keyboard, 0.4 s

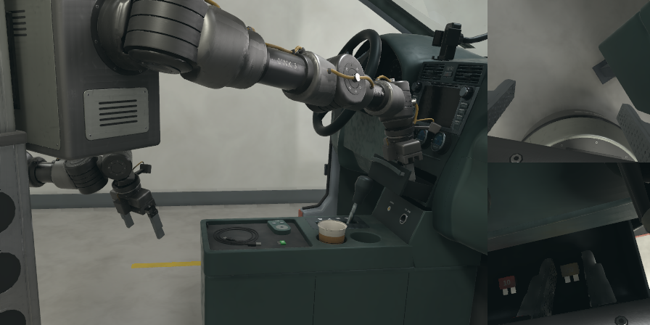R 424 305 1134, 24 97 3, 13 0 -99, 29. L -254 441 1145, 22 93 30, 80 0 -61, 110. Camera 439, 0 22 98, 100 -2 0

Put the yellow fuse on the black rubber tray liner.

R> x4
